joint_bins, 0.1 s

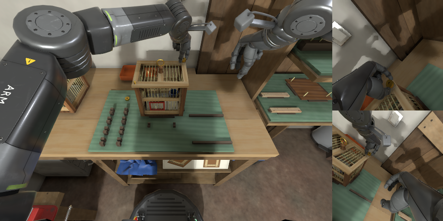R joints 123 58 -102 118 -101 77 -119, 459 -231 1129, 0 0 -100, 100 0 0, 30, tips 15 24 125, 24 69 125, 6 69 125, -10 40 66, -21 39 60. L joints 106 -1 -108 54 85 -54 47, 643 -77 1058, 4 -3 -100, -96 26 -5, 4, tips 5 -33 124, 26 -59 126, 7 -44 69, -10 -42 61, -22 -40 56. Torso joints 311. Base. Head 0 50. Camera 82 -2 1396, 62 0 -79, 0 -100 0

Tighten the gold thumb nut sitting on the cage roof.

128 128 128 128 128 128 128 80 128 128 128 128 128 128 128 128 128 128 128 128 128 128 128 128 128 128 128 128 128 128 0 122 138 130 133 119 132 128 128 128 128 128 128 128 128 128 128 128 128 128 128 128
